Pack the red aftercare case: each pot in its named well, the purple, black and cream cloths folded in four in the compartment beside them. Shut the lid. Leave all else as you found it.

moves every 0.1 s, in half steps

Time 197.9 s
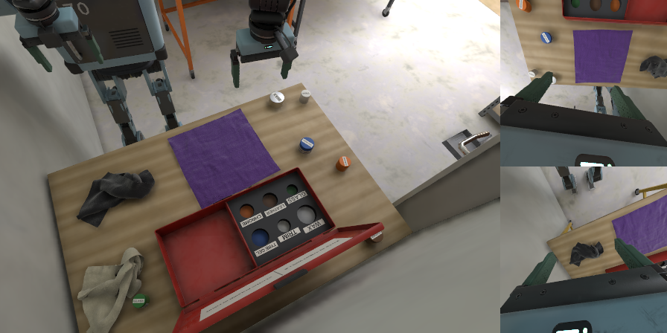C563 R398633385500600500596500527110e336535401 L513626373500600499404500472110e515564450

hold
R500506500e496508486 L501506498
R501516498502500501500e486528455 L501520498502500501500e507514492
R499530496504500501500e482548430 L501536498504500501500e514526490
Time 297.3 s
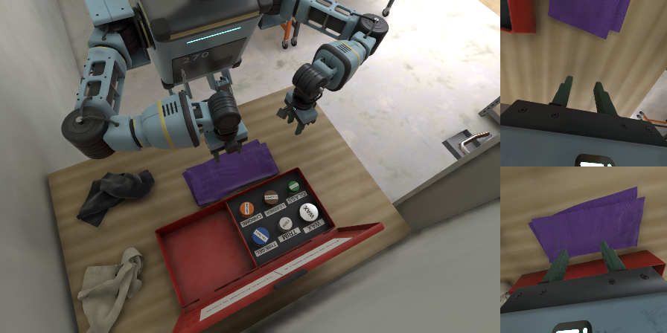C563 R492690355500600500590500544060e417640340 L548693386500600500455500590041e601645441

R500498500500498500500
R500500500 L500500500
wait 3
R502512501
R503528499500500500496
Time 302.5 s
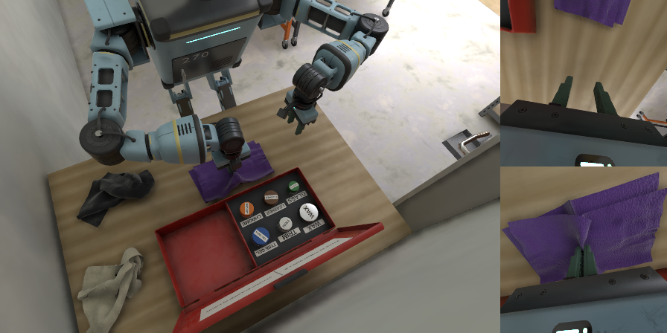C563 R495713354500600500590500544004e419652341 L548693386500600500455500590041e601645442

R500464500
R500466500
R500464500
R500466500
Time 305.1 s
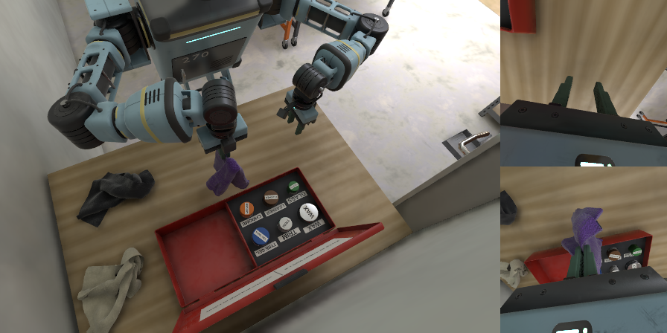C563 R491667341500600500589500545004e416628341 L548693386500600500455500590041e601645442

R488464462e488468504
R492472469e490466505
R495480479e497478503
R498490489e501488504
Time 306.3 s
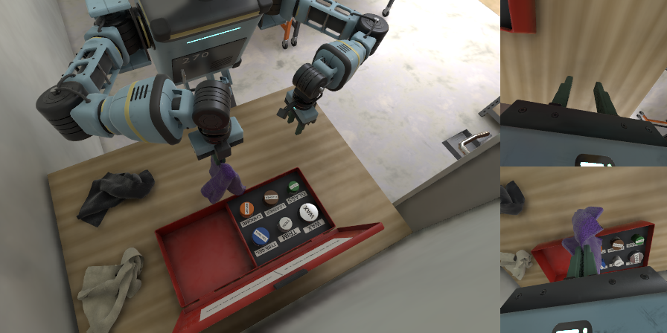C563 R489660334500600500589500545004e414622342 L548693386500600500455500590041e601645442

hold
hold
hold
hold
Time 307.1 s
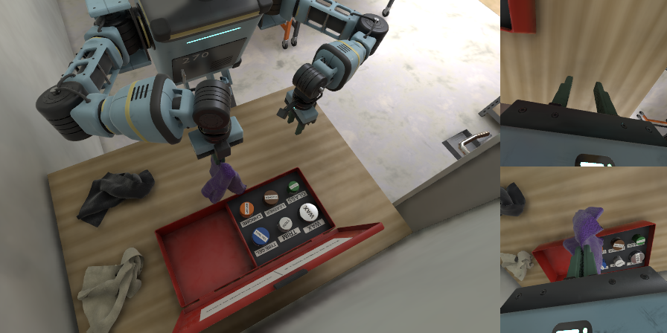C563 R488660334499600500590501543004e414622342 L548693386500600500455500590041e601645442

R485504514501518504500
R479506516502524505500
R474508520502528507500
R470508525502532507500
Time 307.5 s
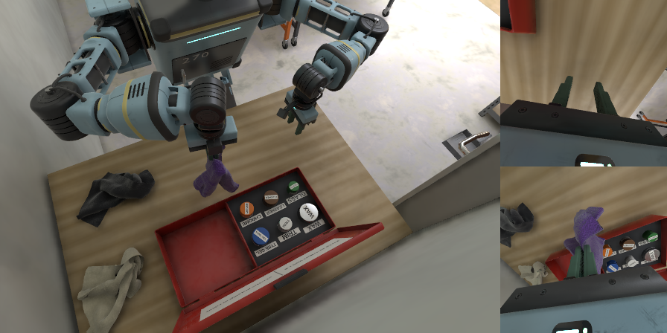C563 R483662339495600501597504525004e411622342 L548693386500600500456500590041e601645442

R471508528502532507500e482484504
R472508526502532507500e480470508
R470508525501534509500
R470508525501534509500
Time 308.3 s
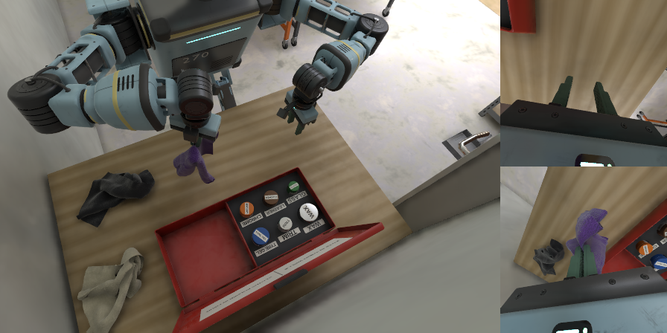C563 R471665351486599507596515475004e402618344 L548693386500600500455500590041e601645442

R470510525502532507500
R470510525502532507500
R472508526501534509500e479492505
R471508528501534509500
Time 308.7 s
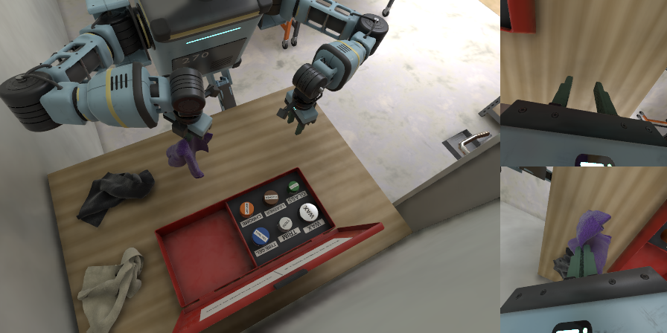C563 R464667357483598512585521452004e398618345 L548693386500600500455500590041e601645442

R471508528502532507500
R471510528502532507500
R471512528504530508500
R468514531504530506500
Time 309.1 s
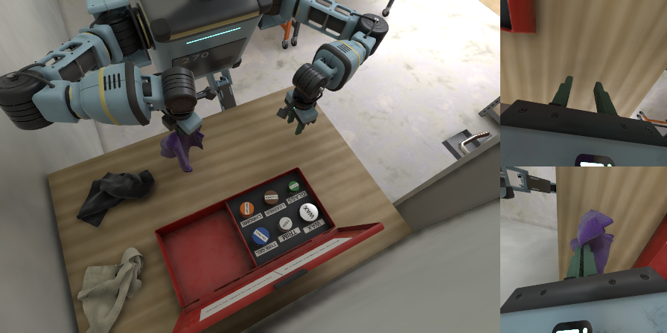C563 R458670363481597518570526434004e393618346 L548693386500600500455500590041e601645442

R462518535504528506500
R456520541505528504500e455510512
R454522545505528504500e450508514
R455522543507526505500e452512515
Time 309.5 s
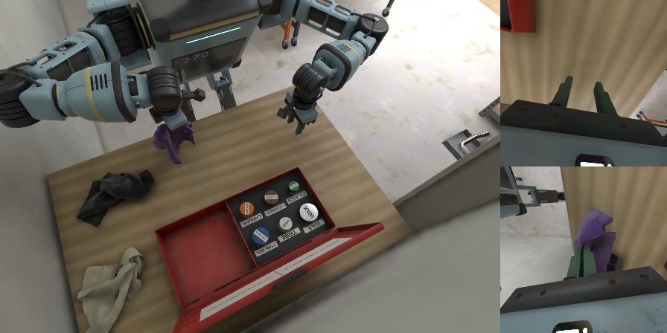C563 R449674373483595525554530421004e383620348 L548693386500600500456500590041e601645442

R461522539507524505500
R467520533505522504500
R479514518504514501500
R493514502502506501500
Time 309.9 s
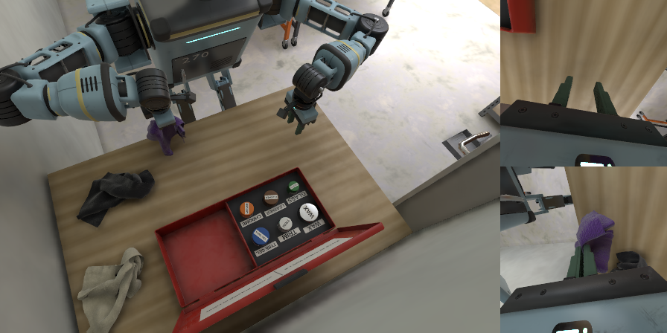C563 R443678379485594531542534416004e375624351 L548693386500600500455500590041e601645442

R507524487
R512532477
R515538469
R516538467
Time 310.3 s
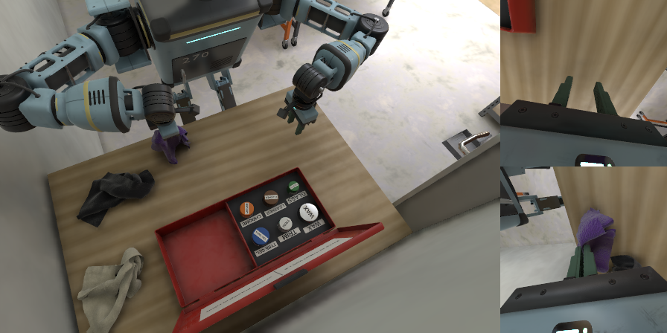C563 R445685373484594531542535416004e377627350 L548693386500600500455500590041e601645442

R516538467
R518538466
R518538466
R517538466
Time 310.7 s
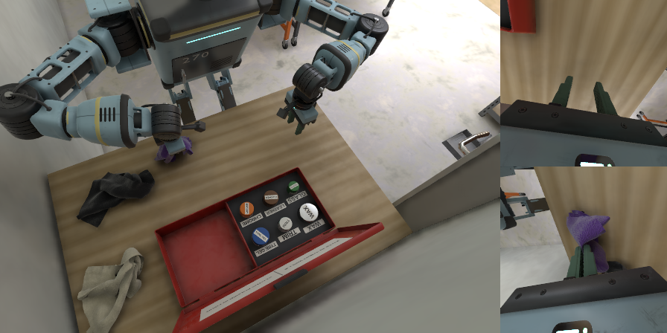C563 R449694366484594531542535416004e381631347 L548693386500600500455500590041e601645442

R515538465
R517538466
R517538466
R516538467
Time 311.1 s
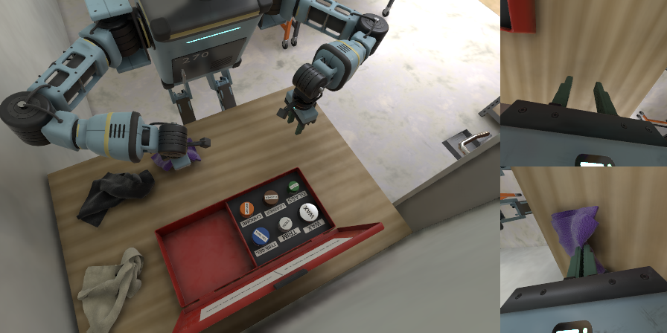C563 R452702358484594531542535416004e385635345 L548693386500600500456500590041e601645442

R516536467
R516536467
R519536464
R519532460498500499500
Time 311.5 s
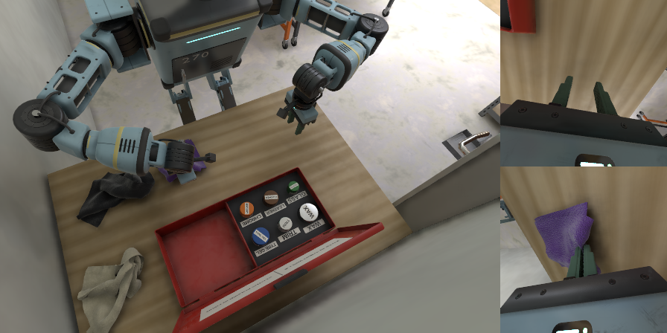C563 R456710350484594531542535416004e390639344 L548693386500600500455500590041e601645442

R520524456493500495500
R521520452486500493500e514498496
R523512449482500490500
R523506447481500489500
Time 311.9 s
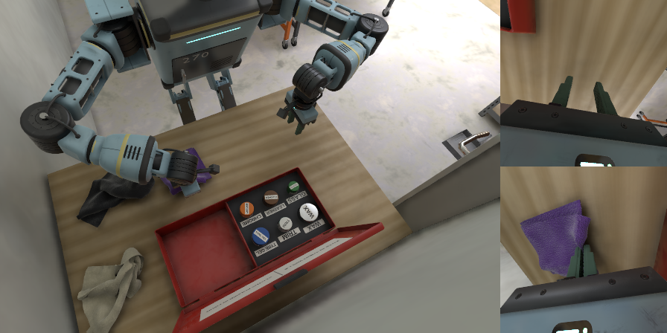C563 R460714340489597521544523413004e393639343 L548693386500600500455500590041e601645442

R523506447480502491500
R523504447482502491500
R523504447482500490500
R523504447482500490500
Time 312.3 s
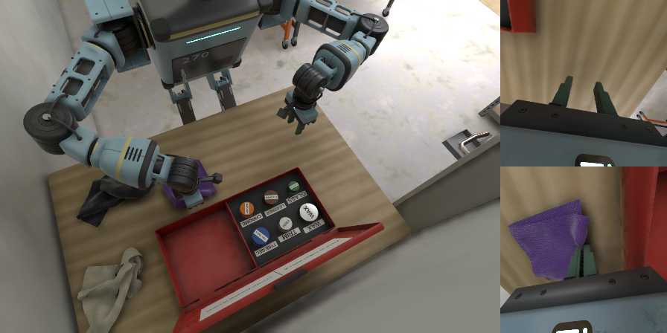C563 R465715328496600507544508411004e395640342 L548693386500600500455500590041e601645442

R518504455484500492500
R514502467487500493500
R509502482
R502500494
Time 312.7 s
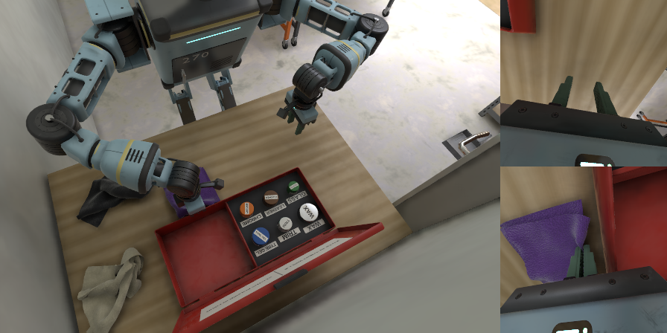C563 R467716322500600500545500410004e396640342 L548693386500600500455500590041e601645442

hold
hold
hold
R499488497
R498476495
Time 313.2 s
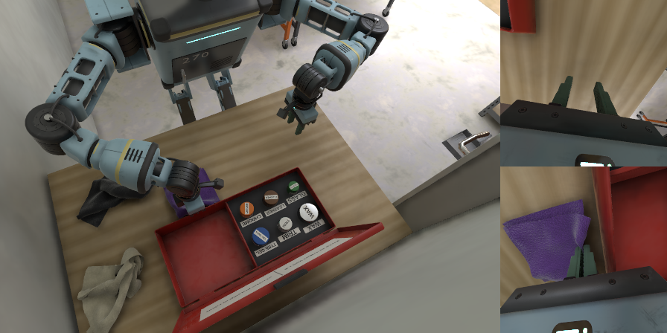C563 R467714321500600500545500410004e396640342 L548693386500600500455500590041e601645442

R496464492
R496460492e493474502
R498456493
R499456491
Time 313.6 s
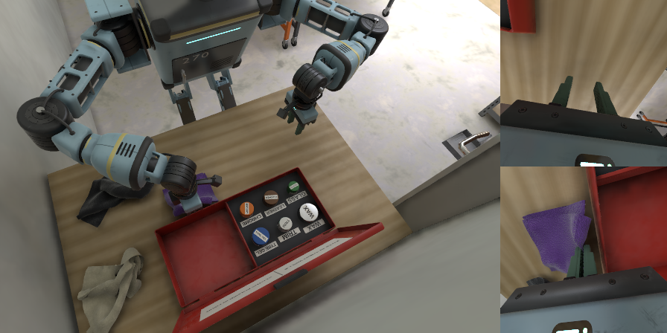C563 R466705320500600500545500410004e394635342 L548693386500600500455500590041e601645442

R501458485
R500462481
R504464476
R506470472
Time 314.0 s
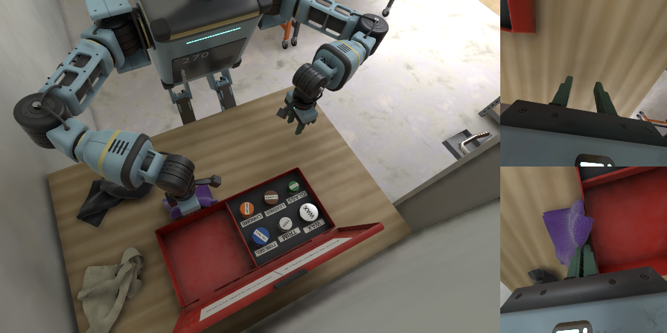C563 R467697315500600500545500410004e395632343 L548693386500600500455500590041e601645442

R508478473
R506482477
R505490485498500499500
R502496494
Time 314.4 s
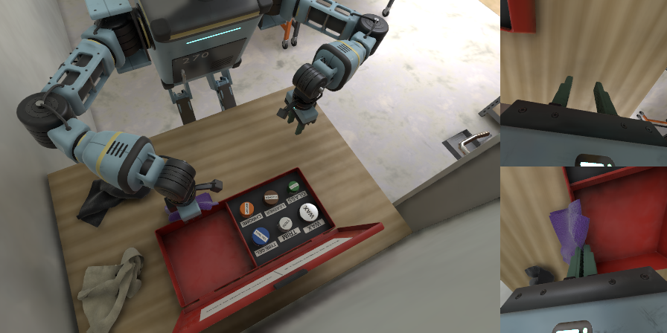C563 R468694311500600500544500410004e398631342 L548693386500600500455500590041e601645442

hold
hold
R504502489498500499500
R511506476496500499500
R516508467494500498500
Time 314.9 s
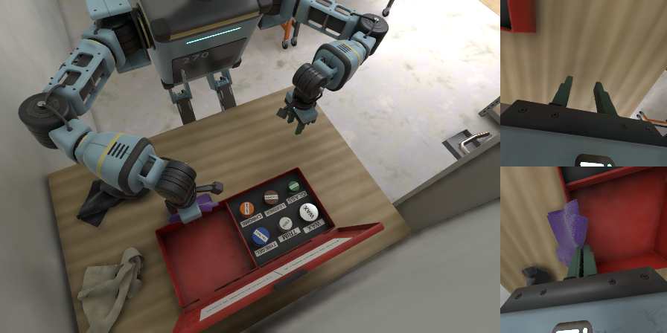C563 R469694308500600498545498410004e399631342 L548693386500600500455500590041e601645442

R518508462495500496500
R516510461493500495500
R515514463492500497500
R517518466492500497500
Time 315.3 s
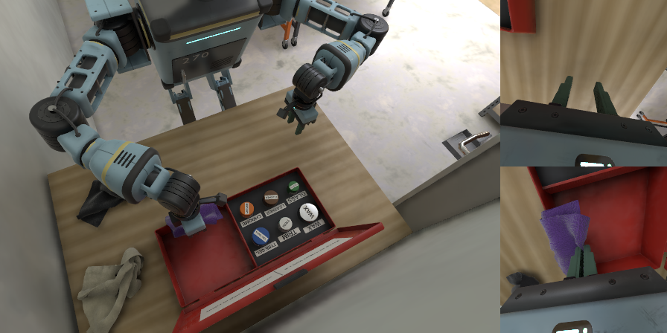C563 R472696300503600494545493411004e404633341 L548693386500600500455500590041e601645442

R515522469493500495500
R514526473493500495500
R514528473492500497500
R514528473494500498500
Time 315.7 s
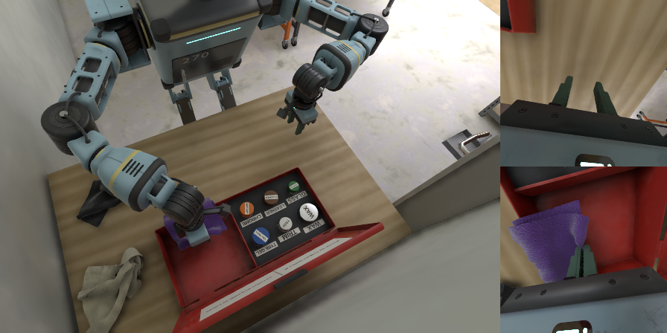C563 R475702293505599489544488411004e408636340 L548693386500600500456500590041e601645442

R513526475495500496500
R514524473493500495500
R514524471493500495500
R514522471492500497500
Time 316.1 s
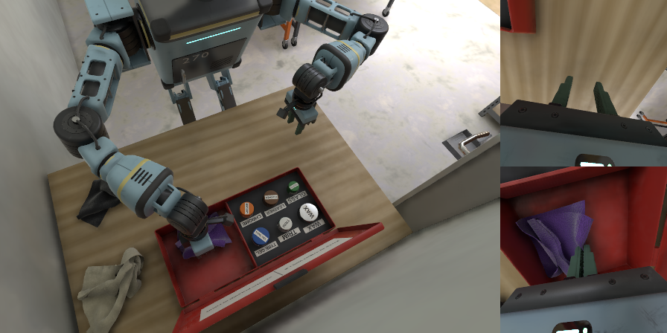C563 R478708287508599485544483412004e412640340 L548693386500600500455500590041e601645442

R514518471492500497500
R517514470491500495500
R517512470491500495500
R517510470491500495500
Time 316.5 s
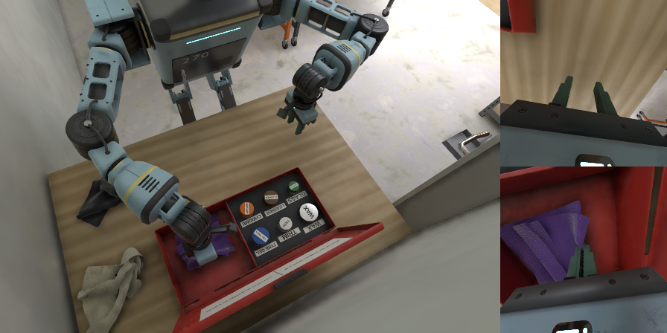C563 R481711281510597479544476413004e417643340 L548693386500600500455500590041e601645442

R516508467491500495500
R516506467491500495500
R517506470491500497500
R516506474491500497500
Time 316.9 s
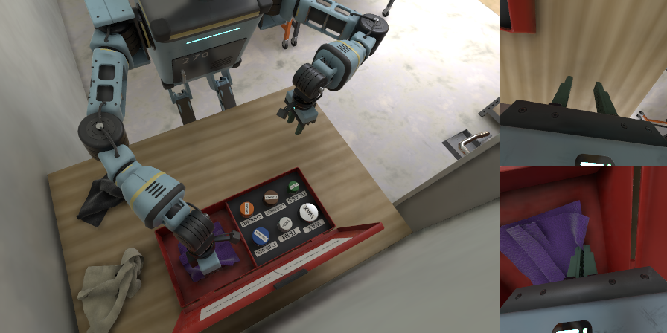C563 R485713274514595472543469415004e422645341 L548693386500600500455500590041e601645442

R512506477493500495500
R507504486
hold
hold
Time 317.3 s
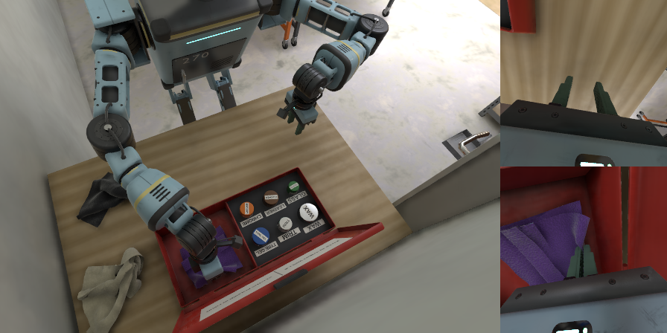C563 R486713271515594470542466416004e425647341 L548693386500600500456500590041e601645442

hold
R497490503
R495478509501500503500
R490468516505500504500e486472497
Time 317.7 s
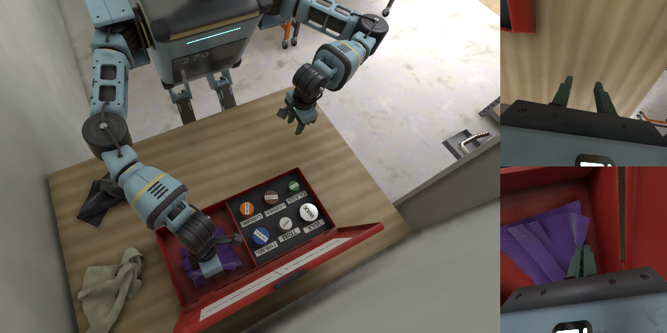C563 R486710272514594470543467416004e424645341 L548693386500600500455500590041e601645442

R488462521508500503500
R488458523508500503500
R487460525507500505500
R488460528507500505500
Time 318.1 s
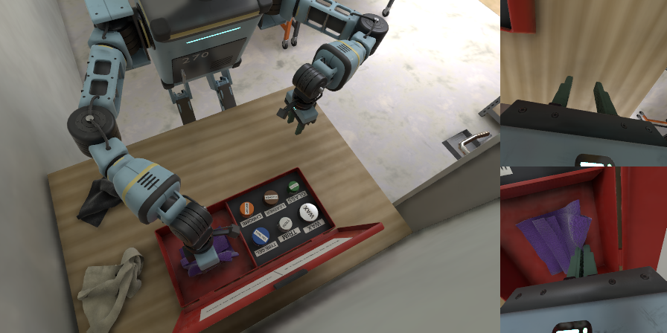C563 R483702277512596475543473414004e419639340 L548693386500600500455500590041e601645442

R485462531508500503500
R482466532508500503500
R480468533507500505500
R481472536507500505500
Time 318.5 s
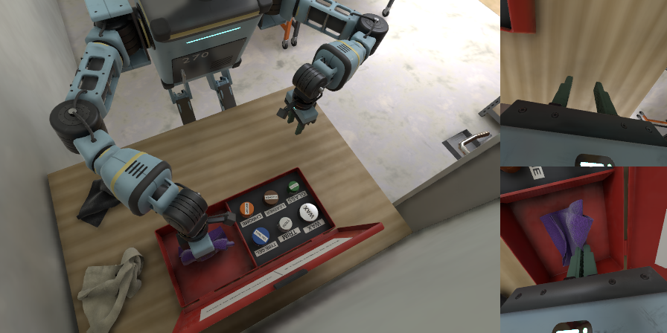C563 R479694284509598480544478413004e413634340 L548693386500600500455500590041e601645442

R481472536507500505500
R482472538509500503500
R481472536508500503500
R484478528505500504500
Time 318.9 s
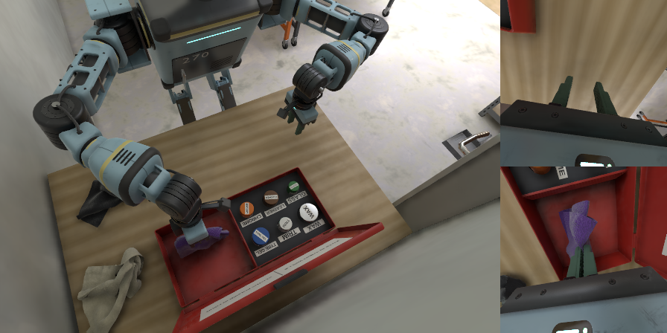C563 R475688292507599485544484412004e407630341 L548693386500600500455500590041e601645442

R488486521505500504500
R494492511
hold
R500500500
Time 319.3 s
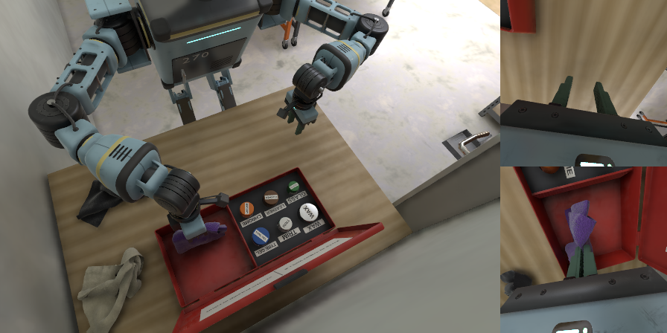C563 R474687294506599487544486411004e405629341 L548693386500600500455500590041e601645442

hold
hold
hold
hold
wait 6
